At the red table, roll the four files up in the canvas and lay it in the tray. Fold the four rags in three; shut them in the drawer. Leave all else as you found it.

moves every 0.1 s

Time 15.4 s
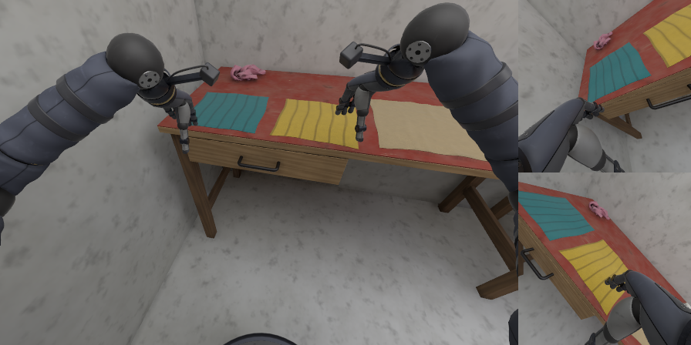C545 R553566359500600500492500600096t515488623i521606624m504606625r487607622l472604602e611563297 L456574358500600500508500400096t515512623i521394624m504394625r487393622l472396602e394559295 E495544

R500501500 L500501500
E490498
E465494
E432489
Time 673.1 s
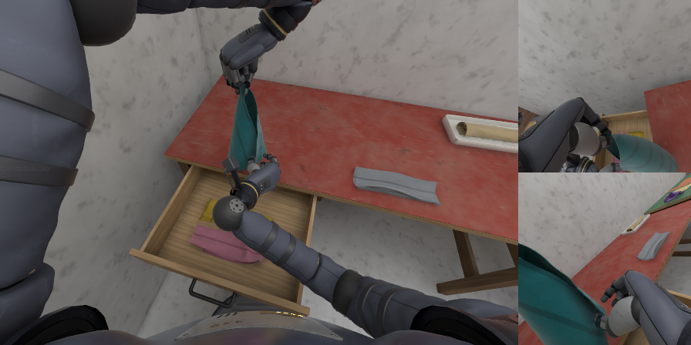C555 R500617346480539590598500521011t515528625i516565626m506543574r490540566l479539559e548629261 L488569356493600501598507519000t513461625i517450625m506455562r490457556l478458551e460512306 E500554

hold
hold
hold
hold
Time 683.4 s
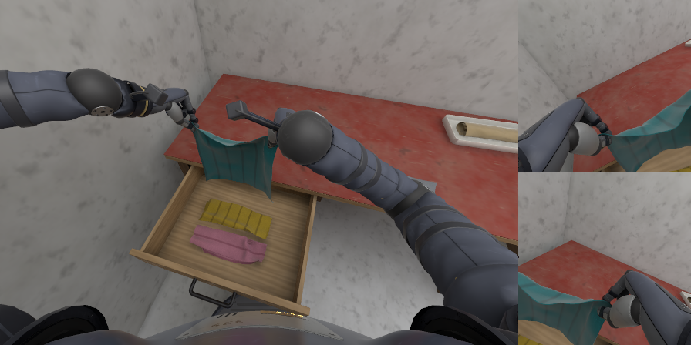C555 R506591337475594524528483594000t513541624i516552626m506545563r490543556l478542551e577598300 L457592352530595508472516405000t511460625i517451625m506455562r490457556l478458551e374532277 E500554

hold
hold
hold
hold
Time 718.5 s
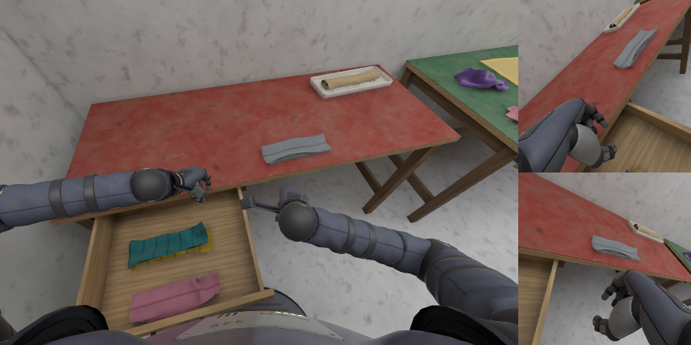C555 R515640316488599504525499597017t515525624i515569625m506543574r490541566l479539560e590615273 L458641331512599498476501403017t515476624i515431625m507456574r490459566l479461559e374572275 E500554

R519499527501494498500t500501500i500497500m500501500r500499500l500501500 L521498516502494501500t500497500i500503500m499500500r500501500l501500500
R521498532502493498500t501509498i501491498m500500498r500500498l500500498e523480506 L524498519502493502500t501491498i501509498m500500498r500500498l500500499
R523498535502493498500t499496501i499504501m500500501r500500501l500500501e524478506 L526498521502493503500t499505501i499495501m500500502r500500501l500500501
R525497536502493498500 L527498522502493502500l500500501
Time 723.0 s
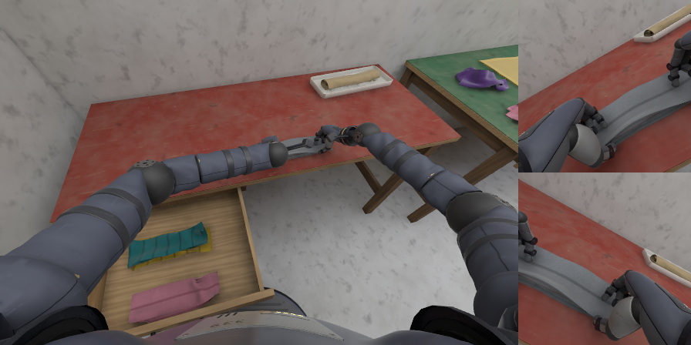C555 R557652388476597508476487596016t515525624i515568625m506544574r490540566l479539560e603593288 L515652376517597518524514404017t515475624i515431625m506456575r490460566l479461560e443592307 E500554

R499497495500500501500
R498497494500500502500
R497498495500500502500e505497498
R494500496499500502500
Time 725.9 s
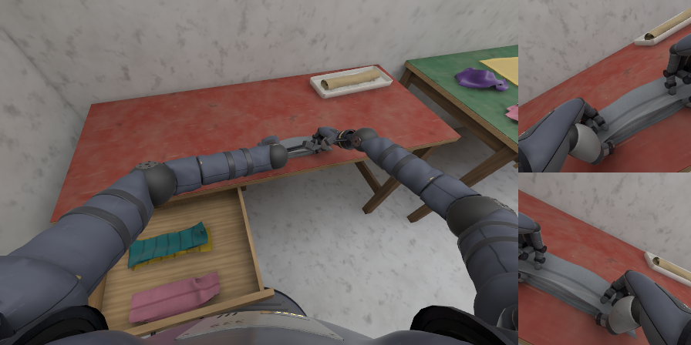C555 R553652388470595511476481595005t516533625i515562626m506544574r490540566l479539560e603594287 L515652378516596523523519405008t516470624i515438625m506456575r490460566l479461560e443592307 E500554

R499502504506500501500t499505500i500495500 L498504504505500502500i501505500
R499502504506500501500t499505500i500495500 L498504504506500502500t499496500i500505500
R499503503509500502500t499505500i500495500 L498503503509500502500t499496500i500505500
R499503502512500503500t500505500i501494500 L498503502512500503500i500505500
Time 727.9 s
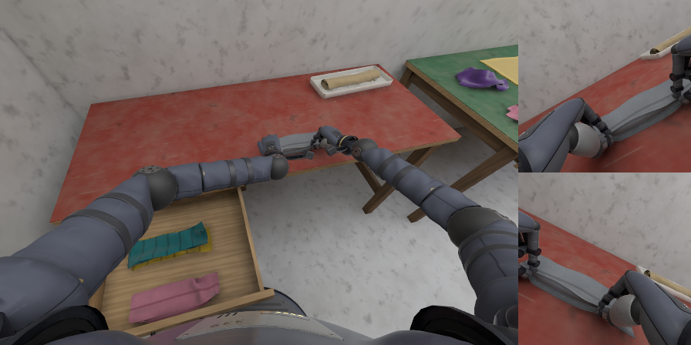C555 R552650390466589530478462590000t515539625i516554626m506544564r491541557l479541552e604597283 L514650381511590541522538410000t515462624i517449626m506456565r490460558l479460553e443594305 E500554

R499489501t501515495i503485495 L500490501t500487496i502513495r500499498
R499490502r499501499 L500491501t501487496m500499498r500499499l500499499
R500492502r500502500 L500492501
R500494501 L500494501r500498499l500499499
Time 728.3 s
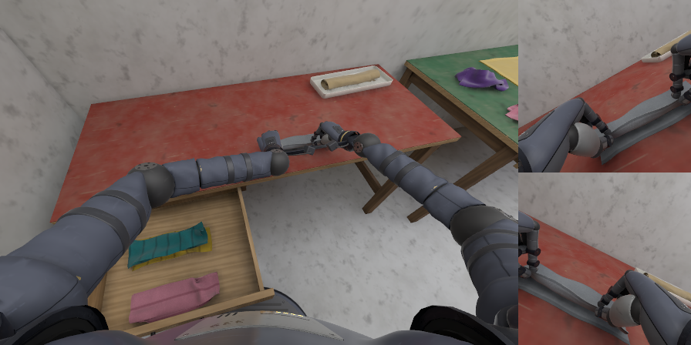C555 R552645391466589529478462590000t516538626i518553626m506545563r490542556l478542551e605596283 L514645381511590541522538410000t515461625i516448626m506455563r490459557l478459551e442593306 E500554

hold
hold
hold
hold
Lr499500500
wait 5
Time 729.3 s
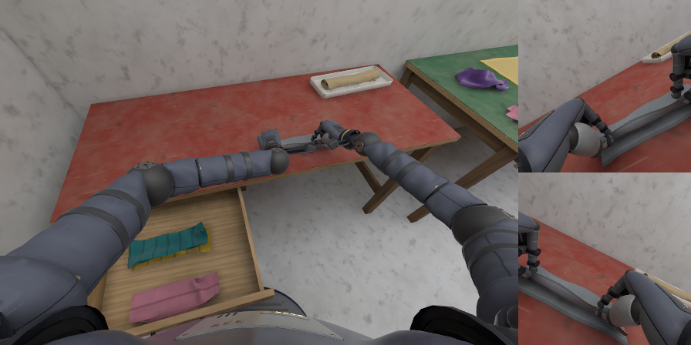C555 R552645391466589530478462590000t516538626i518553626m506545563r490543556l478542551e605596283 L514644382512590541522538410000t515461625i516448626m506455563r490457556l478458551e442592307 E500554

R499497502 L499497502
R498493505499500500500 L498493505499500500500
R498489508498500499500 L498489508498499500500
R497486510497500499500 L497486510497499500500e499487506
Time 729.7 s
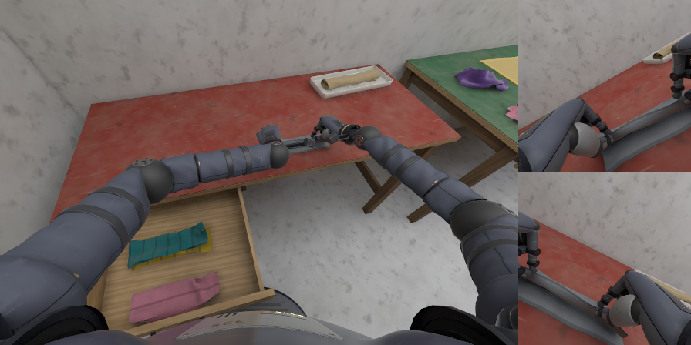C555 R552641393467590528478464591000t516538626i518553626m506545563r490543556l478542551e605595285 L514641384511591539523536410000t515461625i516448626m506455563r490457556l478458551e442591308 E500554

R497484511497500499500 L497483511497500499500t501488496
R498484511497500499500 L497483511497500499500
R498483509497500499500 L497483509497500499500
R498482507496500499500 L498482507497500499500
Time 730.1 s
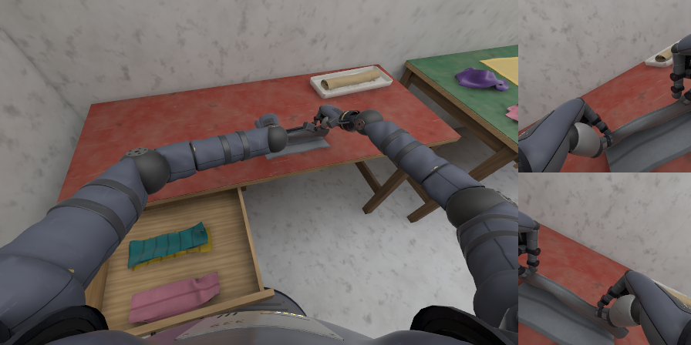C555 R551633397468592523477469592000t516538626i518553626m506545563r490543556l478542551e602591290 L512633388513593535523532408000t515461624i516448626m506455563r490457556l478458551e441586310 E500554

R499482504496500499500 L499481504496500499500
R500481500496500499500 L500482500496500500500
R501480497496500499500 L500481497496500500500e497487505
R501481495496500499500 L501481494496500499500e496488505
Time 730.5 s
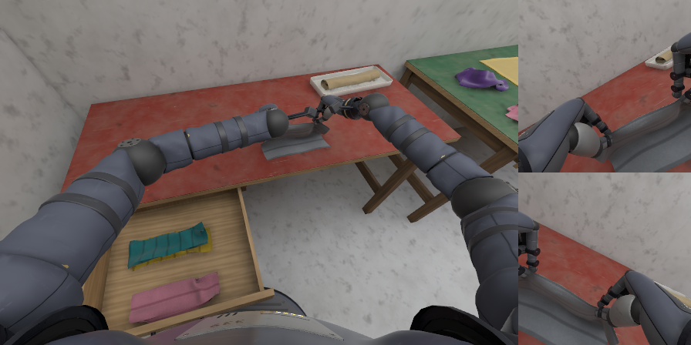C555 R551625397469593517477475594000t516538626i518553626m506545563r490543556l478542551e603586293 L512624388513595529523526406000t515461624i516448626m506455563r490457556l478458551e440581312 E500554

R502482493496500499500 L502481493496500499500e497490504
R502482493496500499500 L502482493496500499500e498491503
R502482493497500499500 L502482493497500499500
R502483492498500500500 L502483492498500499500
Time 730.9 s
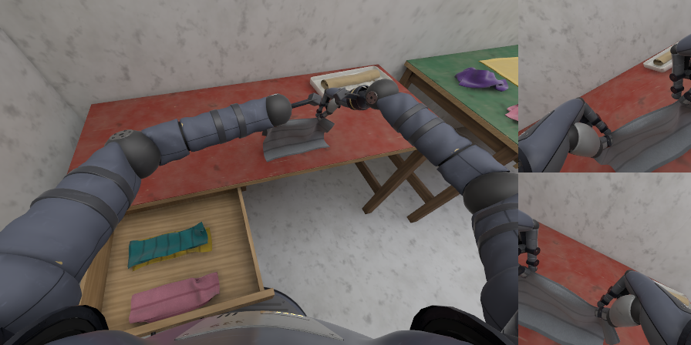C555 R552617394470595513477480595000t516538626i518553626m506545563r490543556l478542551e606582293 L513616384515596525524521405000t515461624i516448626m506455563r490457556l478458551e439577314 E500554

R502482491498500500500 L502484491498500500500
R502483490 L502483490498500500500
R502484490498500499500 L502483490
R502484491 L502485491499500500500
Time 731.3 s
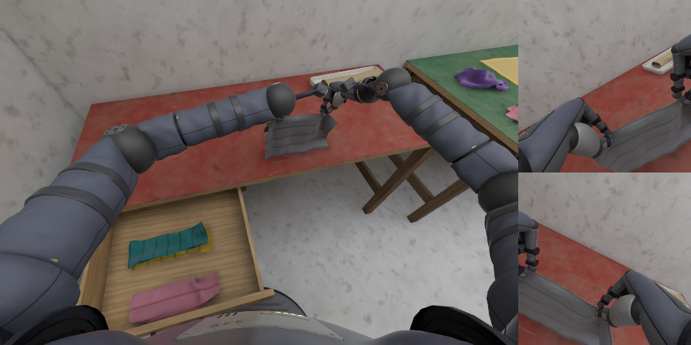C555 R553609390471595510477482596000t516538626i518553626m506545563r490543556l478542551e609579291 L514609380515596523524519405000t515461624i516448626m506455563r490457556l478458551e438574314 E500554

R501487493 L502488492499500500500
R502492494499500500500 L502491494
R501496497 L501495497499500500500
hold
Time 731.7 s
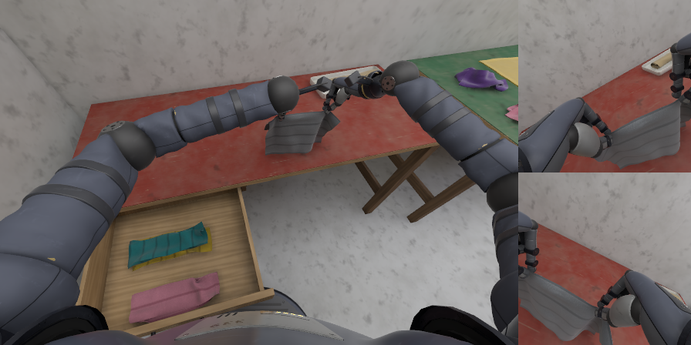C555 R553605388471595510477483596000t516538626i518553626m506545563r490543556l478542551e611577290 L515605378515596521524517404000t515461624i516448626m506455563r490457556l478458551e438573315 E500554

hold
hold
hold
hold
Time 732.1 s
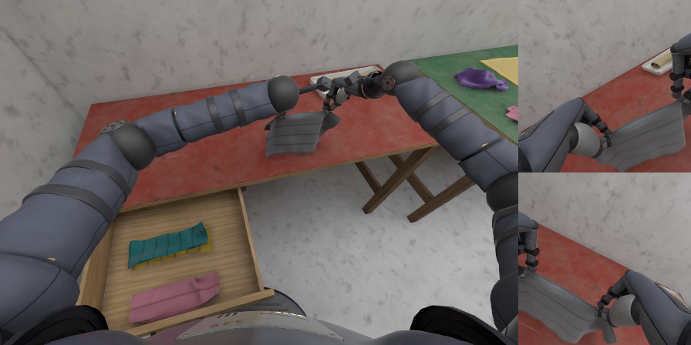C555 R553605388471595510477483596000t516538626i518553626m506545563r490543556l478542551e611577290 L515605378515597521524517404000t515461624i516448626m506455563r490457556l478458551e438573315 E500554

hold
hold
hold
L500501500
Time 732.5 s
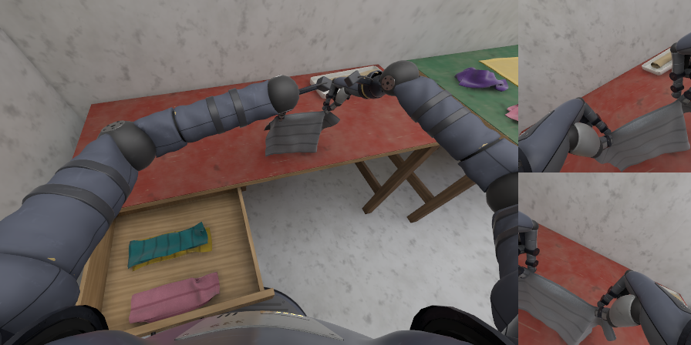C555 R553605388471595510477483596000t516538626i518553626m506545563r490543556l478542551e611577290 L515605378515597521524517404000t515461624i516448626m506455563r490457556l478458551e438573315 E500554

hold
hold
hold
hold
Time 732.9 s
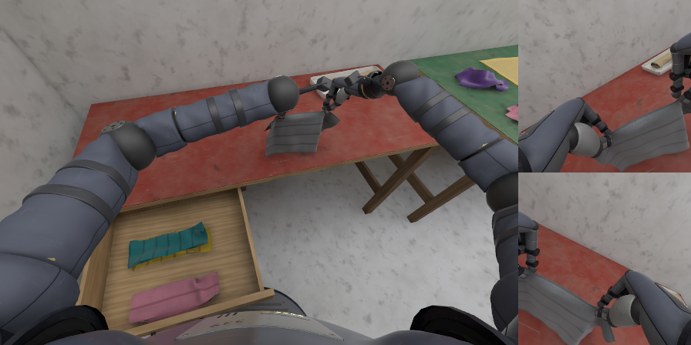C555 R553606388471595510477483596000t516538626i518553626m506545563r490543556l478542551e611577290 L515605378515597521524517404000t515461624i516448626m506455563r490457556l478458551e438573315 E500554

hold
hold
hold
hold
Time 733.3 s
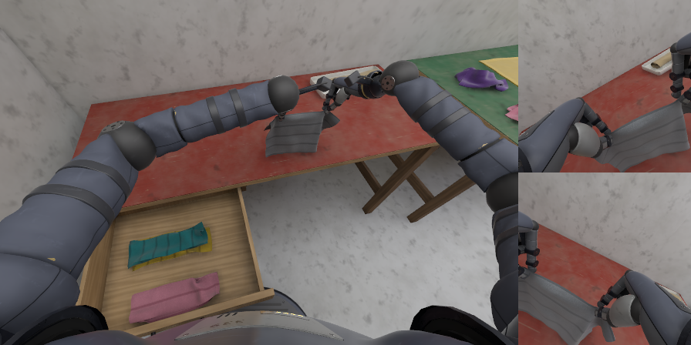C555 R553606388471595510477483596000t516538626i518553626m506545563r490543556l478542551e611577290 L515605378515597521524517404000t515461624i516448626m506455563r490457556l478458551e438573315 E500554

hold
hold
hold
hold
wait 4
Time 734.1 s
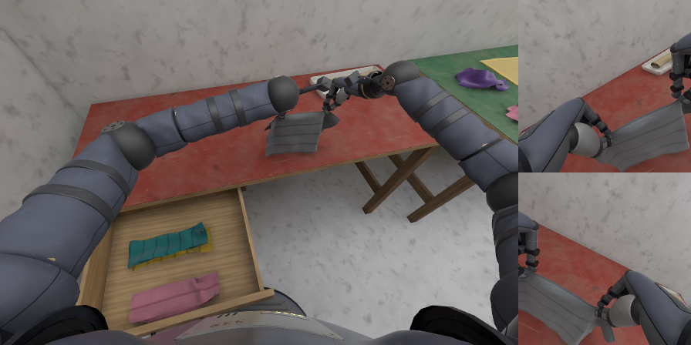C555 R553606388471595510477483596000t516538626i518553626m506545563r490543556l478542551e611577290 L515605378515597521524517404000t515461624i516448626m506455563r490457556l478458551e438573315 E500554

R500498499e502494500 L500498500e498494501
R500491499e502487500 L500491500e498487501
R500482500e500482500 L500483499e499482500
R500476500e500478500 L500477499e500478500
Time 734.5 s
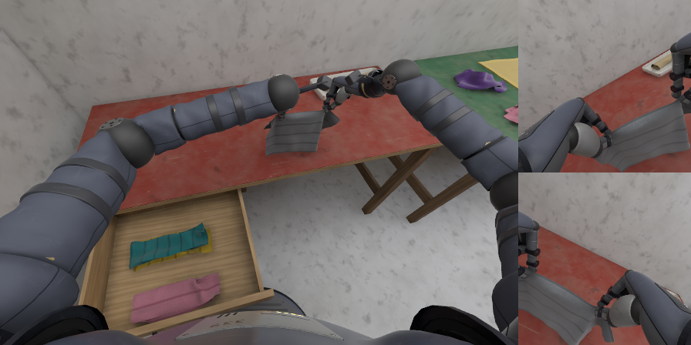C555 R553605388471595510477483596000t516538626i518553626m506545563r490543556l478542551e611576290 L515605378515597521524517404000t515461624i516448626m506455563r490457556l478458551e438571315 E500554

R500475499e500477501 L499475499e500477500
R500477499e500478500 L500476500e500478500
R500480500e500479500 L500479500e500478500
R500481500e500479500 L500480500e499479500
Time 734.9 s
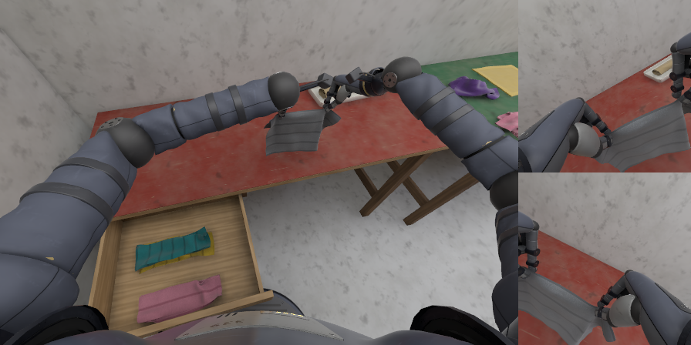C555 R553604388471595510477483596000t516538626i518553626m506545563r490543556l478542551e611576290 L515603378515597521524517404000t515461624i516448626m506455563r490457556l478458551e438571315 E500554

R500484500e500480500 L500483500e499481500
R500490500e500485499 L500491500e499486499
hold
L500501500
